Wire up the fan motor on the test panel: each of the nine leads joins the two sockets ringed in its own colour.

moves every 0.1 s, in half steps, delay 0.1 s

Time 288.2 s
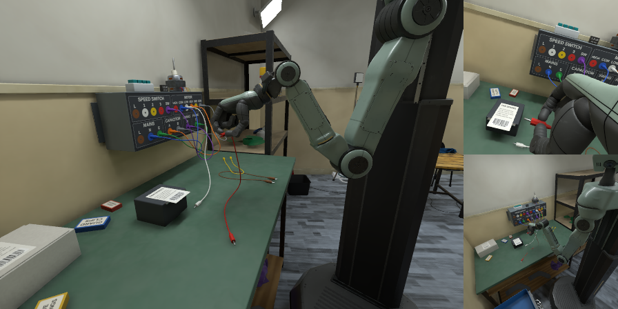C516 R490529410463590478419481556000t523542628i525566631m508554576r487552567e593552409

R462468544498556509500
R462470544500556507500
R462472547500556507500
R464472548500556507500
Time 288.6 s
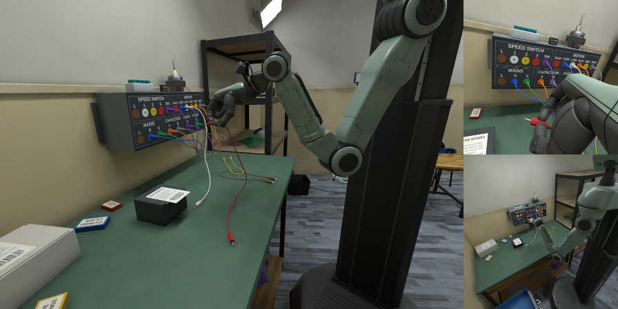C516 R482521421451587494451478584000t523542628i525566631m508554576r487552567e582549405

R466470547500556507500
R468466546500556507500
R470462545501556508500
R473460542502556511500
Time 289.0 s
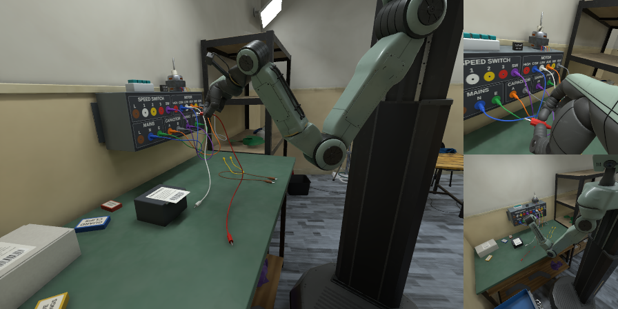C516 R474514433448584515491478597000t523542628i525566631m508554576r487552567e568542402

R470456540502556511500
R458462539501550508500
R445470539500542507500
R435486539496534502500
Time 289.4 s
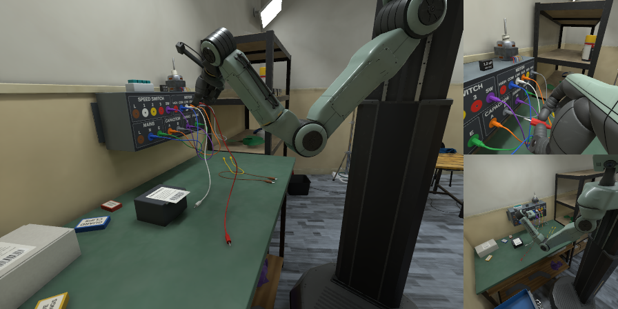C516 R466506442452580535531478592000t523542628i525566631m508554576r487552567e551530400

R429510537491522496500
R426526534488512493500
R431532531488510493500
R439532527488510493500
